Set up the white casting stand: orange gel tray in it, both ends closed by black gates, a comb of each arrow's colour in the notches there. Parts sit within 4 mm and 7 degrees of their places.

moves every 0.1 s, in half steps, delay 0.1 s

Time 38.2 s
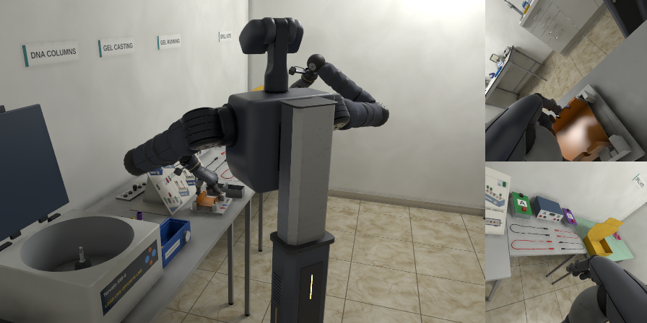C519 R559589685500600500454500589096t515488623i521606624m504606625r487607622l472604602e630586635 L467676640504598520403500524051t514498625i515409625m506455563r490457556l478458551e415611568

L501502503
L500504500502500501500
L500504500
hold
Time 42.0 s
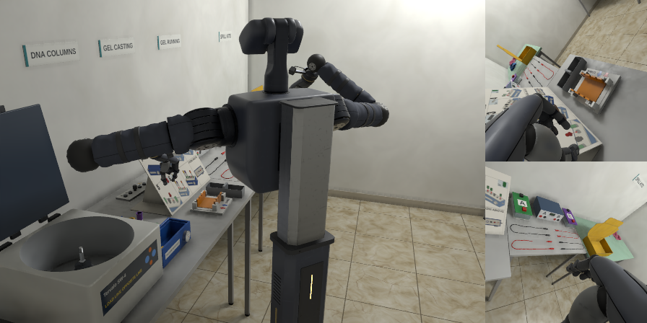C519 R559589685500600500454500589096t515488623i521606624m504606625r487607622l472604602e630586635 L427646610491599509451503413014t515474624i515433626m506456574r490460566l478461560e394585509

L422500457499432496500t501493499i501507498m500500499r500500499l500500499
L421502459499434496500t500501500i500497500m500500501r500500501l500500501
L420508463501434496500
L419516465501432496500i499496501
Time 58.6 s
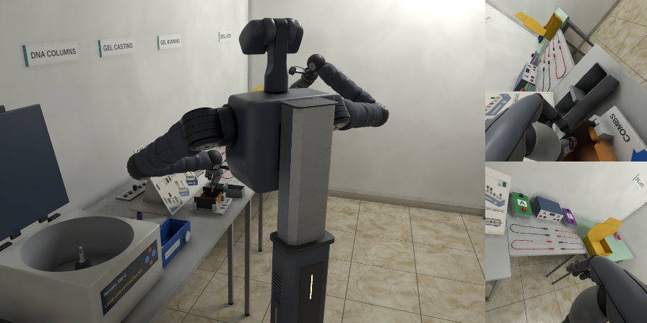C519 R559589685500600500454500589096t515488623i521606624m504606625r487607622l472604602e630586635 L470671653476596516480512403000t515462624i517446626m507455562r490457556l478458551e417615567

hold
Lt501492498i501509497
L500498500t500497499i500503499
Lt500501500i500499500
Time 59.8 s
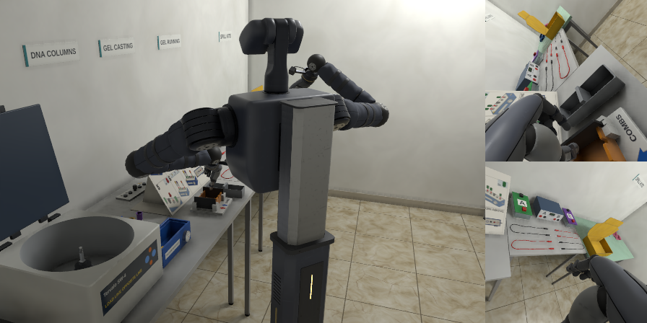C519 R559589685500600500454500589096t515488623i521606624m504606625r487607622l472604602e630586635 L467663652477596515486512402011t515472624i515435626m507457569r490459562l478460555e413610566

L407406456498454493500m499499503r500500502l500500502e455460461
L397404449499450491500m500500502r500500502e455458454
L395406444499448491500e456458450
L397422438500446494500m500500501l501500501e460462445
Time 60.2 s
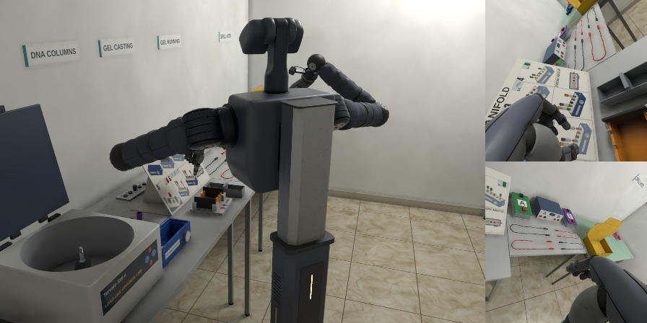C519 R559589685500600500454500589096t515488623i521606624m504606625r487607622l472604602e630586635 L447642642479597507520511403012t515472624i515434626m506457573r490460566l478460558e403601556

L398440434500446494500e466468441
L401466431501446492500l501500501e471480432
L405492426503446492500l500501501e477486428
L409518421502448494500
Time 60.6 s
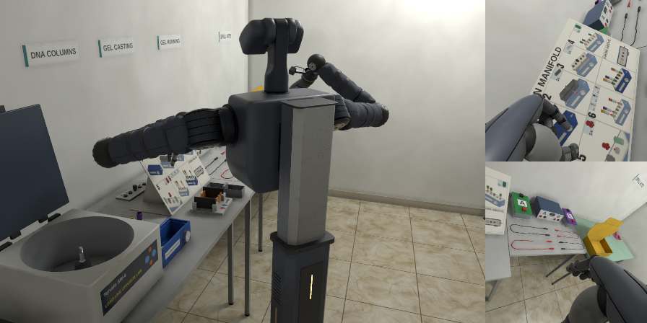C519 R559589685500600500454500589096t515488623i521606624m504606625r487607622l472604602e630586635 L425631627484599501557510418012t515472624i515434626m506457574r490460566l479460559e396596541

L412540418504448495500
L416566415506448494500
L421584412506448494500
L425592407506448496500
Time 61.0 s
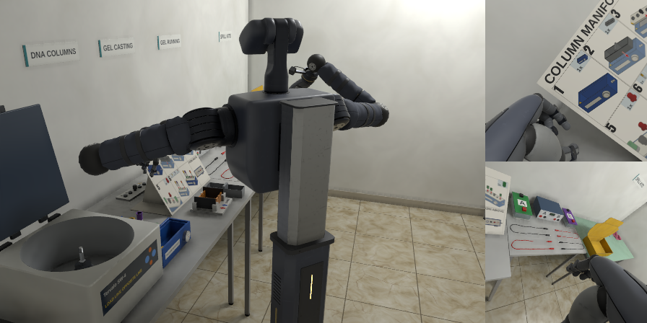C519 R559589685500600500454500589096t515488623i521606624m504606625r487607622l472604602e630586635 L407642609489599499584509447012t515472624i515434626m506457574r490460566l478461559e395596522

L430594405505448498500e504492436
L434588406505450498500
L443576414507454498500
L460554433505466498500
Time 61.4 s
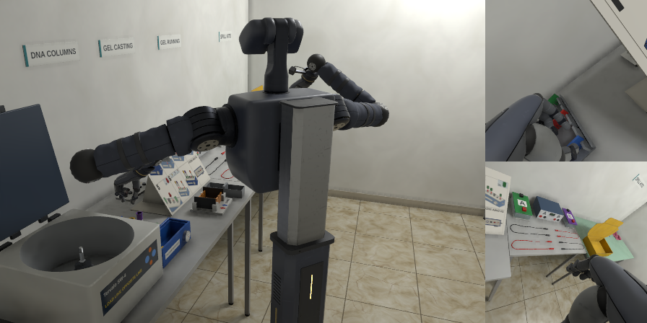C519 R559589685500600500454500589096t515488623i521606624m504606625r487607622l472604602e630586635 L392662589492600500598508483012t515472624i515434626m506457574r490460566l478461559e396595509

L475532457503478499500
L488514481500488500500
hold
L502500501
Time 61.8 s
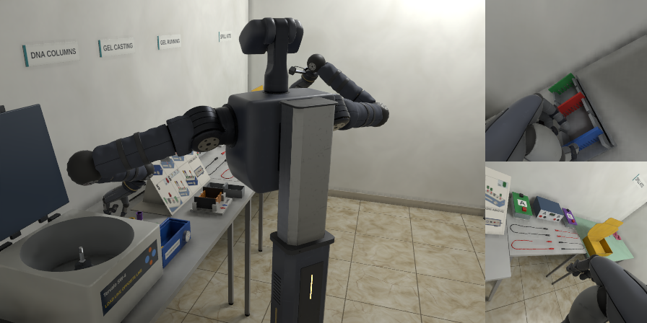C519 R559589685500600500454500589096t515488623i521606624m504606625r487607622l472604602e630586635 L387668581492600501600508498012t515472624i515434626m506457574r490460566l478461559e396594506

hold
Lt500496500i500505500
L502508501t500495500i500506500
L502516501t500495500i500506500
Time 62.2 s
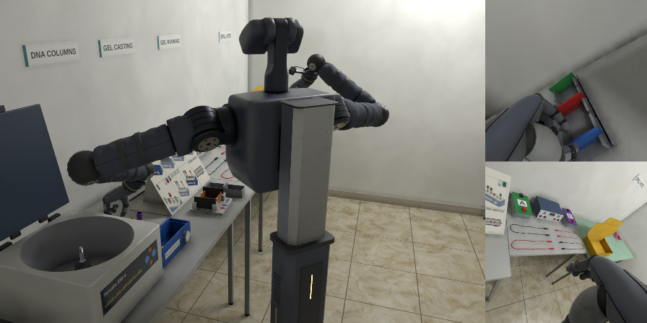C519 R559589685500600500454500589096t515488623i521606624m504606625r487607622l472604602e630586635 L387669581492600500600508497007t515469624i515438626m506457574r490460566l478461559e396594507

L500522500t500496500i501507500
L500522500t500496500i501506500
L500516500t500496500i501507500
L500508500t500495500i501506499
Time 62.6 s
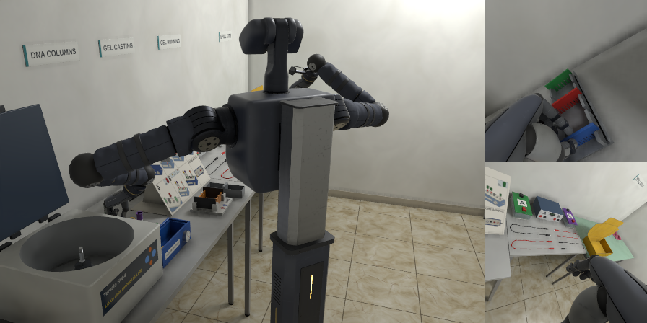C519 R559589685500600500454500589096t515488623i521606624m504606625r487607622l472604602e630586635 L387673581493600500600507497000t515464624i516445626m506457574r490460566l478461559e397597508

L500504500t500495500
Lt500497499i500505499
Lt501493497i501509497m500500498r500500498l501500499
L500498500t501490496i502513495m500500497r500500497l501499497
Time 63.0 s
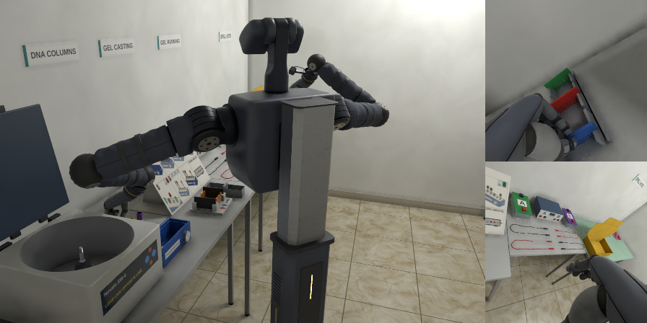C519 R559589685500600500454500589096t515488623i521606624m504606625r487607622l472604602e630586635 L387673581492600500600508497000t515463625i516447626m506457574r490460566l478461559e397597508

L500488500t501489496m500500497
L500470500m500500497r500500497l501500497
L506442502500504500500m500500497r500500497l501500498
L514418509500508500500m500500497l500500498
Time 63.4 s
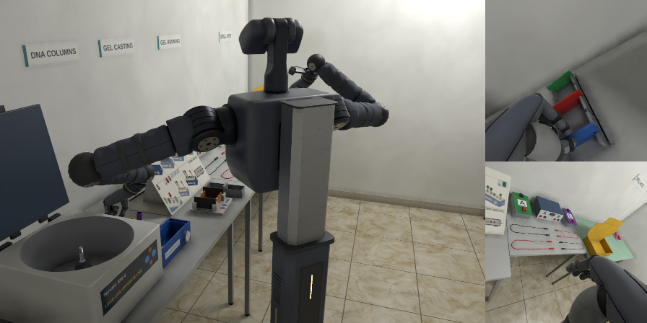C519 R559589685500600500454500589096t515488623i521606624m504606625r487607622l472604602e630586635 L388667581493600500600507496000t515463624i517448625m506457569r490460562l479460555e396594506

L535404527500522500500m500500497r500500497l500500498
L560404545497538501500
L580412560497550501500m500500497r500499497l500499498
L592424569497558501500e493504544
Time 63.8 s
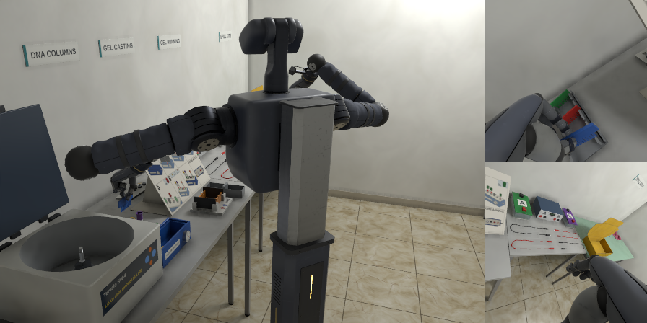C519 R559589685500600500454500589096t515488623i521606624m504606625r487607622l472604602e630586635 L400647590492600502595508471000t515463624i517448625m506456566r490460559l478460553e395591508

L597450573497560501500e493512557
L597474573497560501500m500499498r500499498l500499498
L597490573497560501500
L597498573498560499500
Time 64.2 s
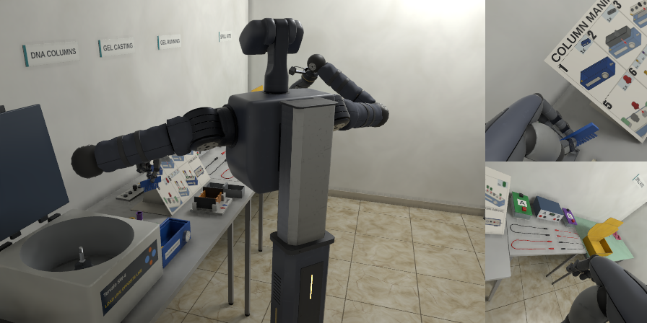C519 R559589685500600500454500589096t515488623i521606624m504606625r487607622l472604602e630586635 L421639606491600503573508432000t515463624i517448625m506456563r490459556l478458551e394595522

L598504571498562499500m500499499r500498499
L598508571499562502500e513520570
L598522571499560502500e517522572
L597538573499560502500e522528569
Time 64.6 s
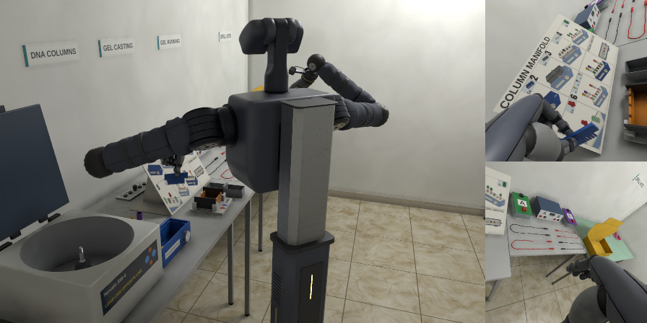C519 R559589685500600500454500589096t515488623i521606624m504606625r487607622l472604602e630586635 L442641621492600505534508406000t515463624i517448625m506455563r490457556l478458551e397601538

L597554573499560502500e529534568
L594562570502558501500e533530563
L581564559502550501500
L562560545502540501500
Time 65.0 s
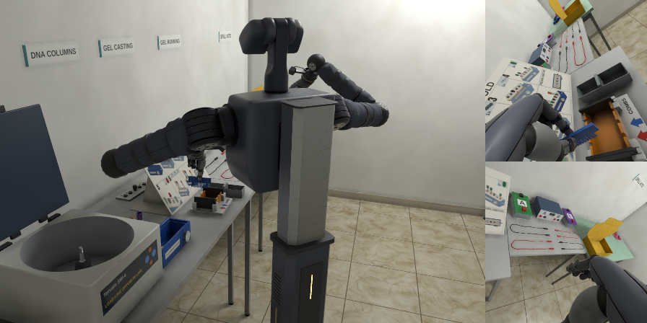C519 R559589685500600500454500589096t515488623i521606624m504606625r487607622l472604602e630586635 L463654636493599508493507401000t515463624i517448625m506455563r490457556l478458551e405607553

L536548525502524501500
L513532511501510498500
hold
L498504499
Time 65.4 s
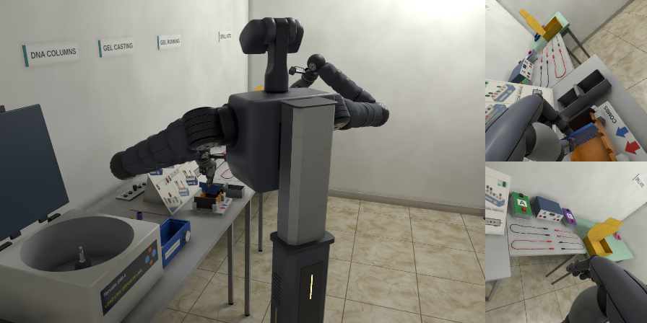C519 R559589685500600500454500589096t515488623i521606624m504606625r487607622l472604602e630586635 L468661640494599509481508402000t515463624i517448625m506455563r490457556l478458551e407610556

hold
hold
L499504502500498500500t502488496i502510496
L499508502501496498500
L500512500
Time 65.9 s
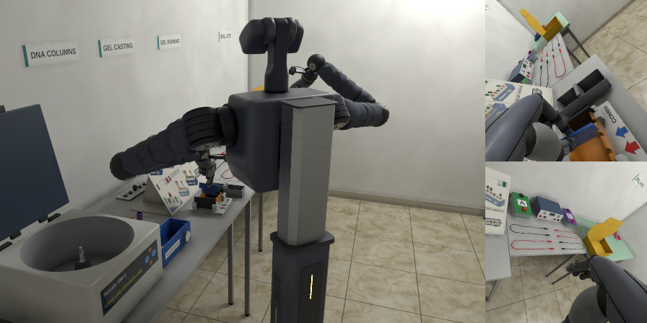C519 R559589685500600500454500589096t515488623i521606624m504606625r487607622l472604602e630586635 L468661640494599509482508402000t515463624i517448625m506455563r490457556l478458551e408611555

L500514500
L500514500
L500510500
L501506498
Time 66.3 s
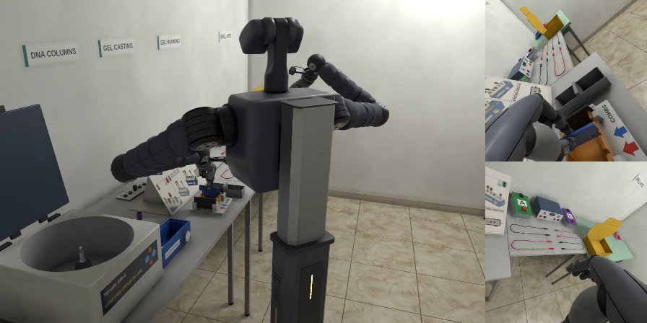C519 R559589685500600500454500589096t515488623i521606624m504606625r487607622l472604602e630586635 L468664640495599509483508402000t515463624i517448626m506455563r490457556l478458551e408612555

L503504499
L503508499
L500512500
L496516501498500493500
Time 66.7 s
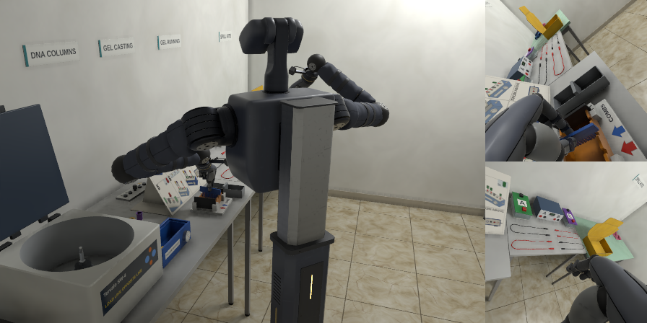C519 R559589685500600500454500589096t515488623i521606624m504606625r487607622l472604602e630586635 L468666640495599509483508402000t515463624i517448626m506455563r490457556l478458551e409613555

L491518501496500486500
L491518501498500489500
L496516501
L500510500501500498500
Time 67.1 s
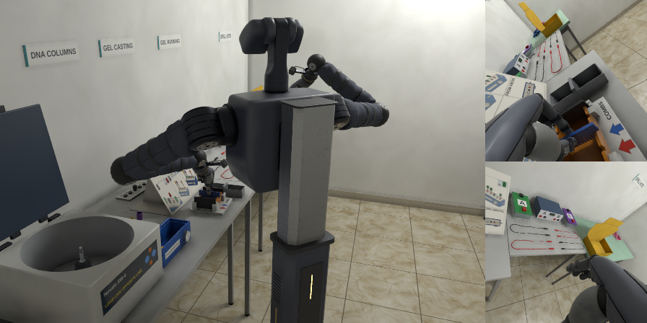C519 R559589685500600500454500589096t515488623i521606624m504606625r487607622l472604602e630586635 L467670640502600508483508402000t515463624i517448626m506455563r490457556l478458551e408614553

hold
hold
hold
L500500500t502492497i501508497
L500498500t500497499i500503499
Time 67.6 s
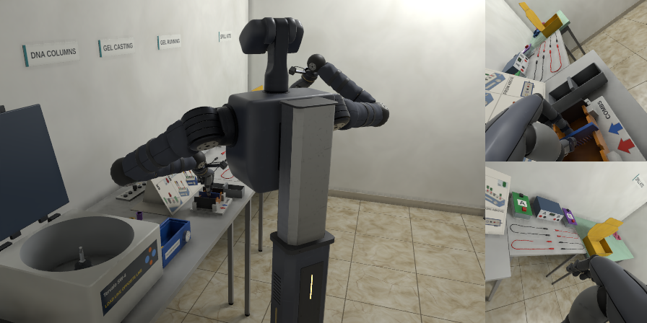C519 R559589685500600500454500589096t515488623i521606624m504606625r487607622l472604602e630586635 L467670640502600508484508402000t516463624i517448626m506455563r490457556l478458551e408614552

Lt500501500i500499500
Lt500502500i500498500
Lt500503500i500497500
L500498500t500504500i500496500
L498486499t500508500i499489500m500502504r500502504l500501504
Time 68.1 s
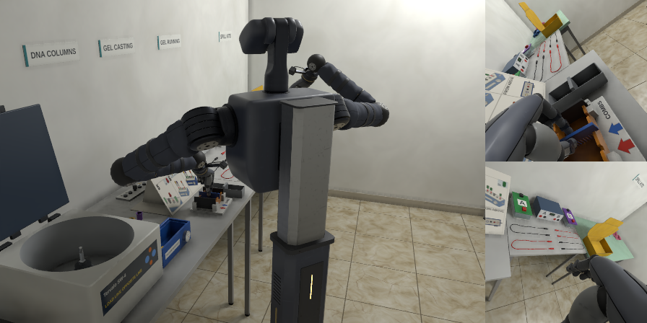C519 R559589685500600500454500589096t515488623i521606624m504606625r487607622l472604602e630586635 L467670640502600508484508402001t515466624i517445626m506455563r490457556l478458551e408614552

L496470494500496500500t500505500m500501504r500501503l500501503
L480442478500488500500t500503500i499493500m500500506r500502506l501502505e478472486
L460420456500476500500m500500503l501501502e465462466
L438412436500464500500i499499500m500502505l500500502e459460443
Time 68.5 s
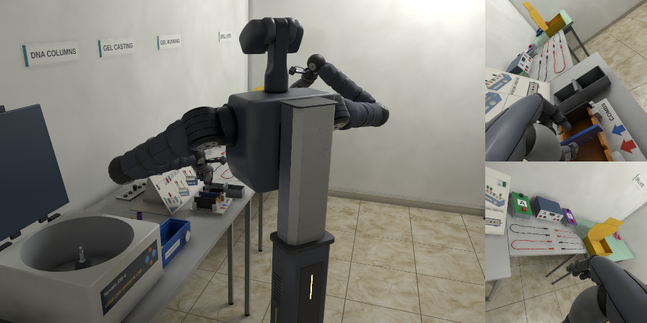C519 R559589685500600500454500589096t515488623i521606624m504606625r487607622l472604602e630586635 L464661637502600508490508401011t515471624i516435626m506456568r490459561l478460555e404609549

L420422421498454499500m500501504r500500502l500500502e461460425
L409448417498450499500m500500505r500500502e467464414
L406474418500448500500m500500502r500500502e476468411
L403492421497448501500m500499502r500500502l500500502e482468413
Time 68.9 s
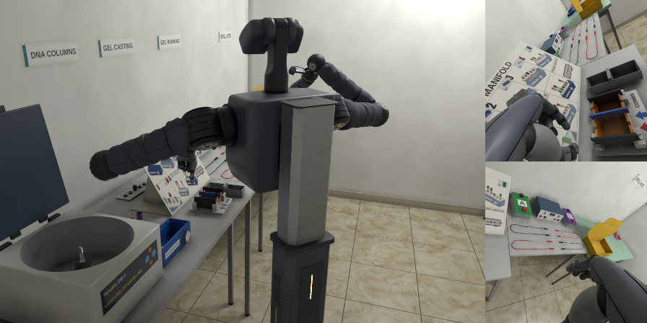C519 R559589685500600500454500589096t515488623i521606624m504606625r487607622l472604602e630586635 L446647621499600508524508403011t515472624i515434626m506457573r490460564l478460557e397601530

L399498426497448501500r500500502e488464415
L396502429500448500500e495462420
L394504433500448500500l501500501e497460425
L391510438497448501500e499462436
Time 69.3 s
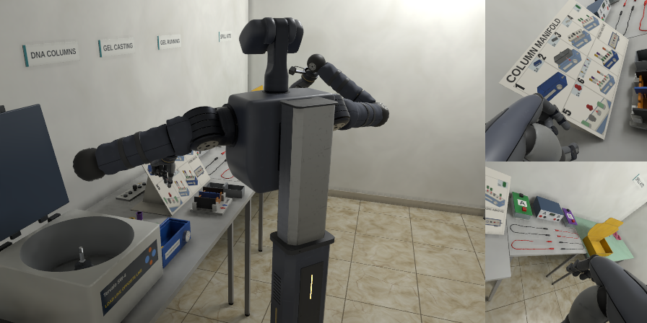C519 R559589685500600500454500589096t515488623i521606624m504606625r487607622l472604602e630586635 L424646605496600507559508420012t515472624i515434626m506456574r490460566l478460559e395593512

L389520443497448501500e501464449
L386536449500448500500
L387548454500450500500
L384554457497450501500
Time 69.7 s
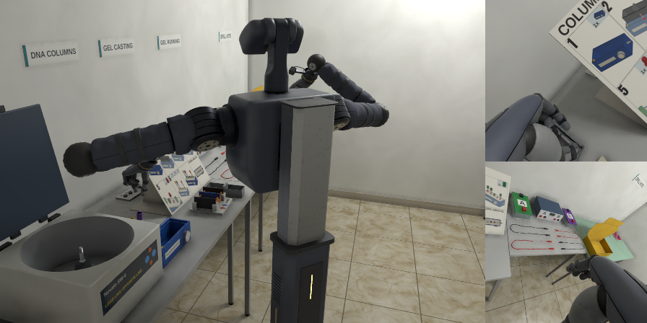C519 R559589685500600500454500589096t515488623i521606624m504606625r487607622l472604602e630586635 L400652593494600505585507448012t515472624i515434626m506456574r490460566l479461560e395587503

L382554462499450502500
L386552468499450502500
L395548473500454500500
L420536480500466500500
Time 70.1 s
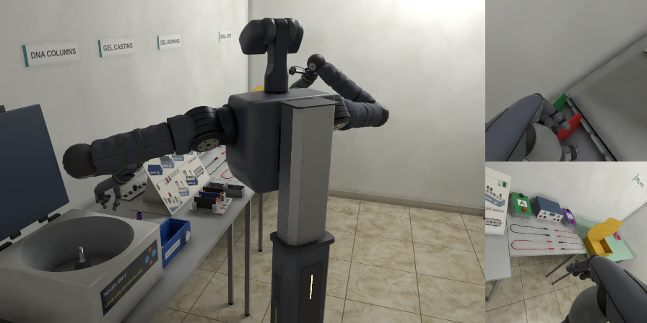C519 R559589685500600500454500589096t515488623i521606624m504606625r487607622l472604602e630586635 L374664585493600502598507483012t515472624i515434626m506456574r490460566l479461560e395590504

L451522489499478502500
L478510496499490502500
hold
hold
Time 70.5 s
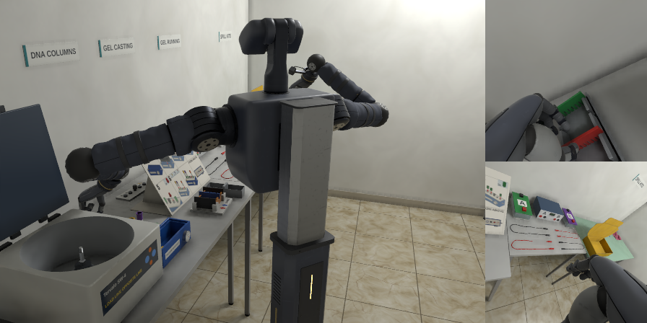C519 R559589685500600500454500589096t515488623i521606624m504606625r487607622l472604602e630586635 L365668583493600501600507497012t515472624i515434626m506456574r490460566l479461560e396592506

hold
L500508500t500497500i500505500
L500518500t500496500i500506500
L502522501t500496500i501506500
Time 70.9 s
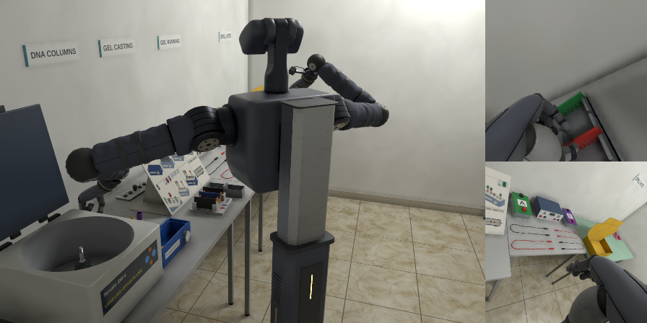C519 R559589685500600500454500589096t515488623i521606624m504606625r487607622l472604602e630586635 L365669583492600501600508497009t515470624i515436626m506456574r490460566l479461560e396593507

L502522501t500496500i501506500
L500516500t500497500i501506500
L500510500t500497500i501506500
Lt500496500i501506499
